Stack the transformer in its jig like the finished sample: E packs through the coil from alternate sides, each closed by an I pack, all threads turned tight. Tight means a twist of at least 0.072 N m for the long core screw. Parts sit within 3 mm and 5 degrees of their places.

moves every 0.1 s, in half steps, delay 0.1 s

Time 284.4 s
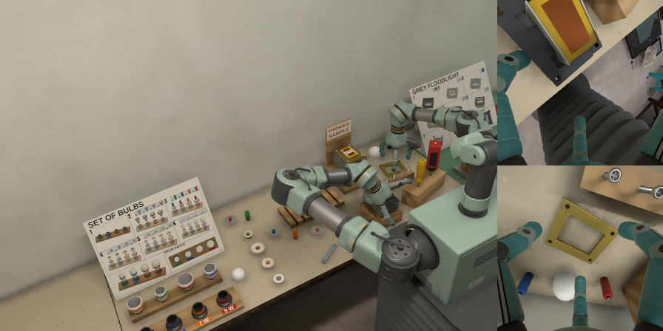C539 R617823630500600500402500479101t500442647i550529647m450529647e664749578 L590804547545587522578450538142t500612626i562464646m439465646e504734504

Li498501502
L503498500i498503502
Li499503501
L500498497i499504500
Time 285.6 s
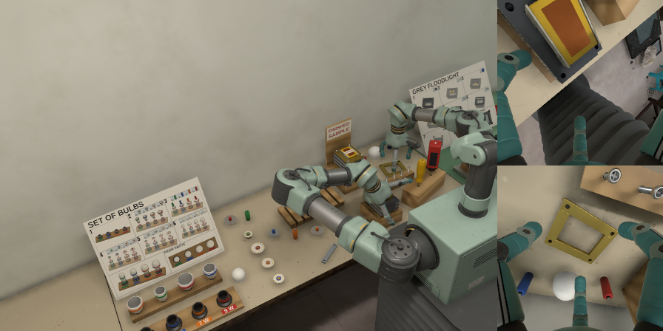C539 R617823630500600500402500479101t500442647i550529647m450529647e664749578 L590804547545587522578450538142t500612626i562465646m439465646e503734504

hold
hold
hold
L499498499
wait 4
L500486497t500468519i492504500m508505500
L498472496500498500500t500458520i488506500m511506500
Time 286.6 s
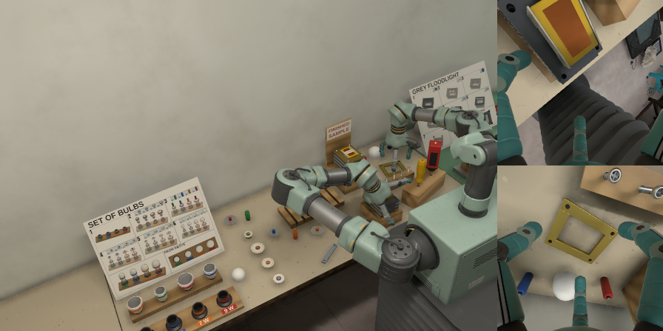C539 R617823630500600500402500479101t500442647i550529647m450529647e664749578 L589805547545587522578450538142t500611627i561465646m439465646e503734504

L488452489499488504500i489506500m511506500
L474438481496472507500t500482504i489506500m511506500
L450444465492446512500t500492501i489507500m511506500
L429458454487422515500t500495500i489506500m511506500e481436464
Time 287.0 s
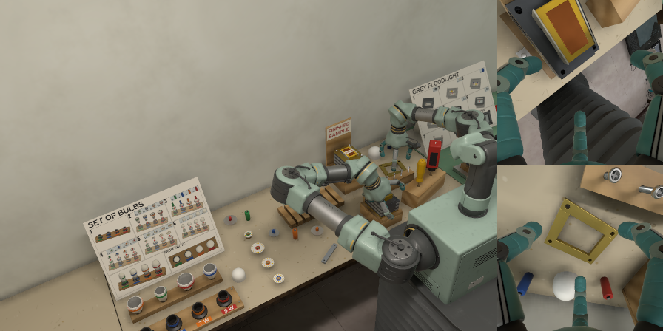C539 R617823630500600500402500478101t500442647i550529647m450529647e664749578 L587798546541588524576452544104t500569647i547473646m453472646e502727501

L410476445482404516500t500494500i489506500m510506500e484442464
L400488441480392517500t500491500i489506500m510506500
L395494440475386515500t500488500i490506500m510506500
L393498440472384513500t500486500i490506500m510506500
